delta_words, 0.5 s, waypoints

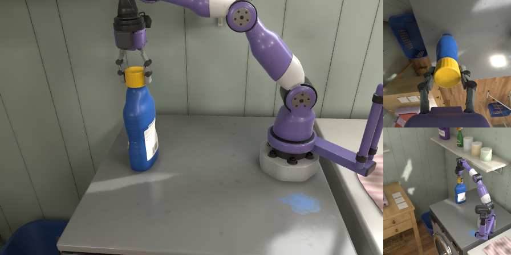R -142 283 726, 0 100 0, 98 0 -21, 49. Camera 529, -1 50 86, 100 3 0

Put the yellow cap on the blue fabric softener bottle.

R down 4 cw 5 open 10
